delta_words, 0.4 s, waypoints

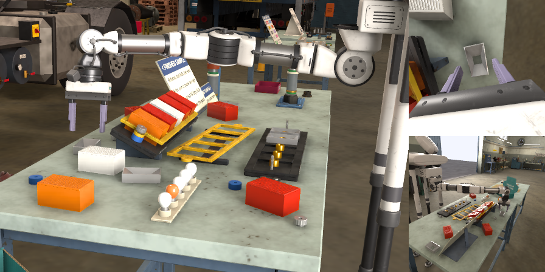R -294 364 1434, -1 98 -18, -100 0 6, 68. Base. Camera 427, 1 25 97, 100 -4 0

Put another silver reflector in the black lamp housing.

R down 42 near 2 cw 1 B500500500
